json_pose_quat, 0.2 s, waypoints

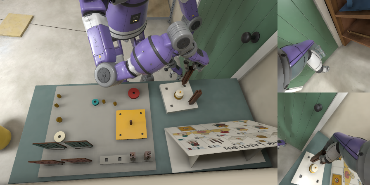R 416 94 1019, 2 -1 -100, 37 93 0, 7, tips 15 30 124, 16 60 125, 6 45 62, -10 44 56. L 168 302 471, -6 -6 -100, -64 -77 8, 40, tips 15 -19 124, 21 -74 125, 4 -74 125, -12 -75 122. Base. Camera 682 -299 1572, -41 22 -89, 43 90 2
{"right": {"position": [0.416, 0.094, 1.019], "rotation": [0.009, 0.188, 0.982, -0.004], "gripper": 0.007, "thumb": [0.015, 0.030, 0.124], "index": [0.016, 0.060, 0.125], "middle": [0.006, 0.045, 0.062], "ring": [-0.010, 0.044, 0.056]}, "left": {"position": [0.168, 0.302, 0.471], "rotation": [0.038, 0.940, -0.339, -0.016], "gripper": 0.040, "thumb": [0.015, -0.019, 0.124], "index": [0.021, -0.074, 0.125], "middle": [0.004, -0.074, 0.125], "ring": [-0.012, -0.075, 0.122]}, "base": [0.000, 0.000, 0.000]}

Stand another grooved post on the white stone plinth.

{"right": {"position": [0.412, 0.117, 0.994], "rotation": [0.005, 0.132, 0.991, -0.001], "gripper": 0.000, "thumb": [0.016, 0.042, 0.120], "index": [0.018, 0.048, 0.121], "middle": [0.006, 0.046, 0.062]}, "left": {"middle": [0.004, -0.075, 0.125]}}
